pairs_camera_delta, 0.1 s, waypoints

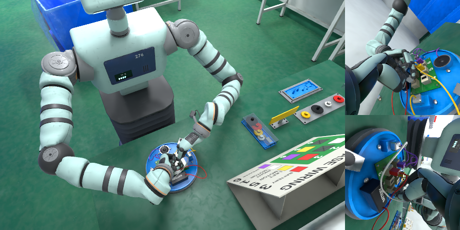R 23 174 775, 70 16 70, -44 -68 59, 4, tips 13 28 105, 13 52 106, 6 38 53. L 28 157 766, -24 80 55, 67 -28 69, 0, tips 18 -37 67, 15 -38 104, 5 -37 63. Base. Camera 771, -6 -62 -78

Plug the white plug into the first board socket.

R: position x=+0 y=+1 z=+1 rotation rx=+0.2 ry=-0.1 rz=+0.6 grip=-4 thumb thumb_x=+0 thumb_y=+8 thumb_z=-2 index index_x=+1 index_y=-9 index_z=-2 middle middle_x=+0 middle_y=+0 middle_z=+0 | L: position x=+1 y=+3 z=+4 rotation rx=+0.0 ry=+0.0 rz=+0.4 thumb thumb_x=+0 thumb_y=+0 thumb_z=+0 index index_x=-1 index_y=-4 index_z=+1 middle middle_x=+0 middle_y=+0 middle_z=+0 | base forward=+0 left=+0 turn_left=+0.0
